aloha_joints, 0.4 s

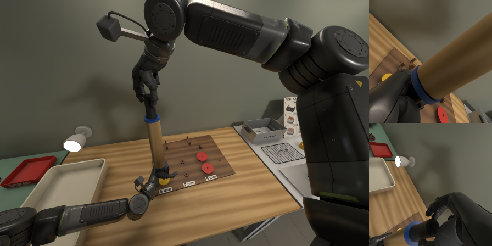R joints 126 25 -90 92 101 -76 43, 446 -4 478, -5 1 -100, 87 49 -4, 43, tips 15 18 124, 24 76 125, 6 76 125, -10 41 62, -22 40 57. L joints 58 30 -106 104 134 48 25, 449 -65 122, 26 -96 -8, -95 -27 14, 5, tips -12 -15 119, 20 -36 71, 6 -35 70, -9 -31 66, -20 -30 63. Torso joints 361. Base. Head -15 36. Camera 80 -23 648, 78 -21 -59, -26 -97 0
[1.018, 0.522, -1.857, 1.815, 2.346, 0.836, 0.438, 0.06, -0.012, -0.015, 0.119, 0.020, -0.036, 0.071, 0.006, -0.035, 0.070, -0.009, -0.031, 0.066, -0.020, -0.030, 0.063, 2.191, 0.430, -1.564, 1.607, 1.766, -1.328, 0.747, 0.45, 0.015, 0.018, 0.124, 0.024, 0.076, 0.125, 0.006, 0.076, 0.125, -0.010, 0.041, 0.062, -0.022, 0.040, 0.057, 0.361, 0.000, 0.000, 0.000, -0.260, 0.628]

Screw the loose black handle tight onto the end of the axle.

[1.028, 0.523, -1.861, 1.824, 2.367, 0.839, 0.419, 0.07, -0.012, -0.015, 0.119, 0.020, -0.037, 0.068, 0.006, -0.037, 0.067, -0.009, -0.033, 0.062, -0.019, -0.033, 0.060, 1.953, 0.410, -1.324, 1.356, 2.076, -1.420, -0.271, 0.44, 0.015, 0.018, 0.124, 0.023, 0.076, 0.125, 0.006, 0.076, 0.125, -0.010, 0.040, 0.066, -0.022, 0.040, 0.058, 0.360, 0.000, 0.000, 0.000, -0.260, 0.628]
